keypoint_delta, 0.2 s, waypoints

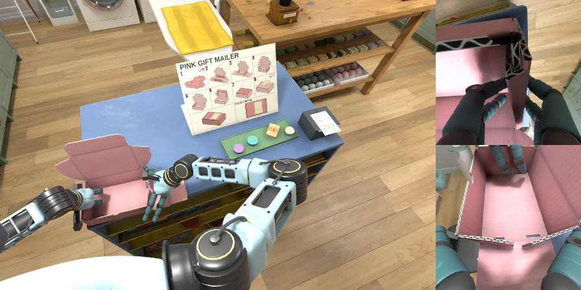R -237 795 321, -70 70 -13, -18 0 98, 112, tips 18 -95 112, 19 97 110, -19 93 114, -19 -94 113. L -427 802 310, -6 91 42, -99 0 -14, 4, tips 24 21 130, 19 1 125, -19 -11 131, -19 26 136. Base. Camera 1627, 2 83 56, 100 -2 0

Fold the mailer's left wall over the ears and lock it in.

R497500501501501501501501500t500513509i500498502m500488508r500512507 L501502500506500500497500499t501489497i500511493m500500500r500483496 B500500500
